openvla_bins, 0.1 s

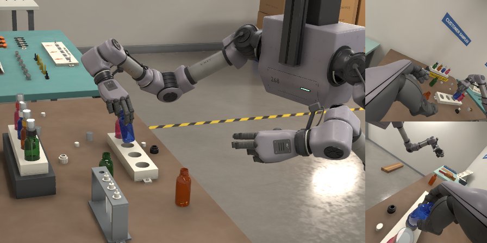R -189 -7 1898, 18 94 30, 53 16 -83, 34, tips 15 21 124, 23 70 125, 5 69 125, -12 43 56, -28 40 50. L 170 42 1457, -43 0 90, 90 -11 43, 62, tips 15 -9 125, 24 -85 125, 5 -86 125, -11 -40 66, -27 -37 60. Base. Camera 787, 5 -94 -35

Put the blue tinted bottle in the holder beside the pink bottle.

128 130 129 127 128 128 51 128 128 128 128 128 128 128 128 128 128 128 128 128 128 128 128 128 128 128 128 128 164 128 128 128 128 128 128 128 128 128 128 128 128 128 128 128 128 128 128
